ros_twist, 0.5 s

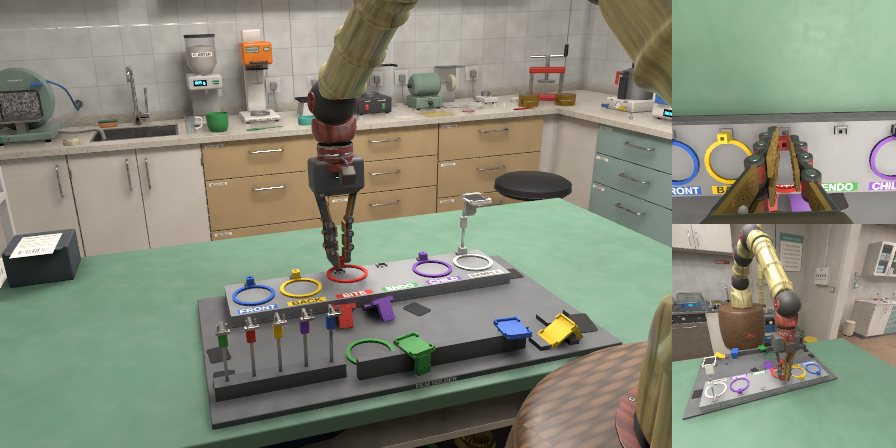R 765 -52 74, -2 0 -100, -18 -98 1, 12. Base. Camera -114 394 483, 84 -42 -34, -46 -89 -3

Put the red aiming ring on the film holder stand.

twist: {linear: {x: 0.001, y: 0.001, z: -0.013}, angular: {x: 0.00, y: 0.00, z: -0.03}}
gripper: {position: 0.009}
cmd_vel: {linear: {x: 0.000, y: 0.000}, angular: {z: 0.000}}
